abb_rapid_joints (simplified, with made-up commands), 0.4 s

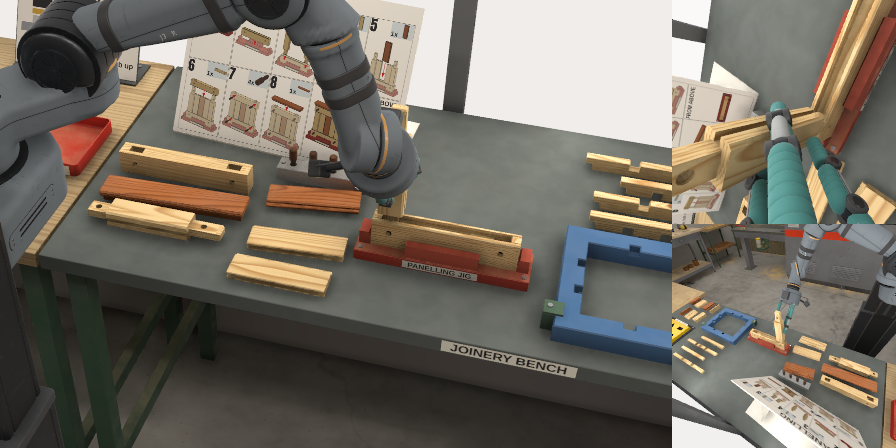R joints 40 46 57 101 58 55 -134, 411 -476 954, 70 1 -72, -36 -86 -36, 47. Torso joints 868. Base. Camera -831 -689 1914, 75 18 -64, 25 -97 3
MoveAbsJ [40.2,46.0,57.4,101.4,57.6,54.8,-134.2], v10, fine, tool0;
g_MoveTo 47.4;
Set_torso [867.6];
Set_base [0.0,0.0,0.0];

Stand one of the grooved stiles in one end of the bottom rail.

MoveAbsJ [39.9,46.5,59.1,100.7,58.5,54.5,-135.5], v30, fine, tool0;
g_MoveTo 44.3;
